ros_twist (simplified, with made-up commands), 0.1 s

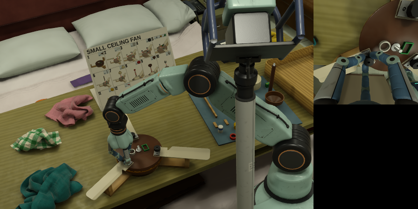R 361 456 92, 0 -1 -100, -44 -90 1, 19, tips 0 -10 146, 18 9 146, -20 10 146. Base. Camera -707 728 1290, 70 -28 -65, -42 -91 -6

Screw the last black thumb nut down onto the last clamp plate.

twist: {linear: {x: -0.014, y: -0.022, z: 0.011}, angular: {x: 0.00, y: 0.00, z: 1.08}}
gripper: {position: 0.031}
thumb: {thumb_x: 0.000, thumb_y: -0.086, thumb_z: 0.000}
index: {index_x: 0.042, index_y: 0.024, index_z: 0.000}
middle: {middle_x: -0.043, middle_y: 0.028, middle_z: 0.000}
cmd_vel: {linear: {x: 0.000, y: 0.000}, angular: {z: 0.00}}
